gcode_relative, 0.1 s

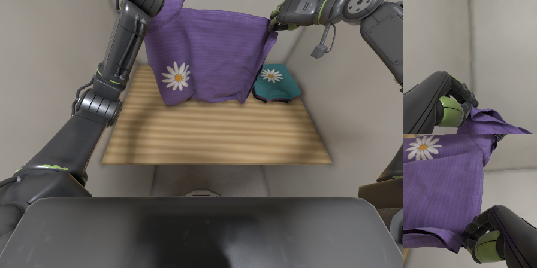R 667 -273 418, 77 -1 -64, 23 94 27, 0, tips 17 48 121, 23 60 126, 3 54 124, -12 51 122, -27 53 109. L 666 165 537, 85 0 -52, -38 -68 -63, 0, tips 11 -56 117, 23 -54 124, 2 -61 127, -12 -52 122, -28 -53 109. Base. Head 0 60. Camera 92 -2 646, 50 0 -87, 0 -100 0

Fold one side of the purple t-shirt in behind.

T1 G91 G1 X-7.6 Y0.2 Z-7.0 A0.0 B0.9 C0.0 S0.0
T2 G91 G1 X-7.5 Y0.1 Z-7.4 A0.0 B0.6 C0.2 S0.0
